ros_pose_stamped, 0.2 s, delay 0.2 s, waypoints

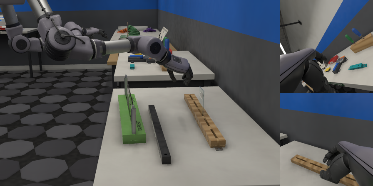R 560 -489 164, 34 36 -87, 86 -50 13, 23, tips 15 28 125, 22 66 125, 5 66 125, -12 66 121, -32 67 109. L 599 334 227, 55 25 -80, -80 -11 -59, 96, tips 15 12 123, 26 -105 124, 5 -106 125, -16 -106 122, -40 -102 103. Base. Camera -255 -1471 472, 51 81 -28, 84 -54 -2
right_pose: {position: {x: 0.5601, y: -0.4887, z: 0.1635}, orientation: {x: -0.830, y: -0.496, z: -0.245, w: 0.068}}
right_gripper: {position: 0.0233}
right_thumb: {thumb_x: 0.0154, thumb_y: 0.0278, thumb_z: 0.1245}
right_index: {index_x: 0.0222, index_y: 0.0661, index_z: 0.1254}
right_middle: {middle_x: 0.0050, middle_y: 0.0660, middle_z: 0.1252}
right_ring: {ring_x: -0.0124, ring_y: 0.0657, ring_z: 0.1212}
right_little: {little_x: -0.0322, little_y: 0.0670, little_z: 0.1095}
left_pose: {position: {x: 0.5993, y: 0.3338, z: 0.2266}, orientation: {x: -0.731, y: 0.603, z: -0.138, w: 0.288}}
left_gripper: {position: 0.0960}
left_thumb: {thumb_x: 0.0150, thumb_y: 0.0120, thumb_z: 0.1231}
left_index: {index_x: 0.0259, index_y: -0.1054, index_z: 0.1244}
left_middle: {middle_x: 0.0050, middle_y: -0.1062, middle_z: 0.1253}
left_ring: {ring_x: -0.0161, ring_y: -0.1063, ring_z: 0.1217}
left_little: {little_x: -0.0397, little_y: -0.1020, little_z: 0.1032}
base: {forward: 0.0000, left: 0.0000, turn_left: 0.000}

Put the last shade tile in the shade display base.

right_pose: {position: {x: 0.6186, y: -0.5584, z: 0.1582}, orientation: {x: -0.844, y: -0.473, z: -0.247, w: 0.056}}
right_gripper: {position: 0.0239}
right_thumb: {thumb_x: 0.0153, thumb_y: 0.0261, thumb_z: 0.1243}
right_index: {index_x: 0.0221, index_y: 0.0668, index_z: 0.1255}
right_middle: {middle_x: 0.0050, middle_y: 0.0652, middle_z: 0.1255}
right_ring: {ring_x: -0.0126, ring_y: 0.0657, ring_z: 0.1212}
right_little: {little_x: -0.0321, little_y: 0.0659, little_z: 0.1096}
left_pose: {position: {x: 0.5995, y: 0.3341, z: 0.2267}, orientation: {x: -0.731, y: 0.603, z: -0.138, w: 0.287}}
base: {forward: -0.0003, left: -0.0005, turn_left: 0.000}
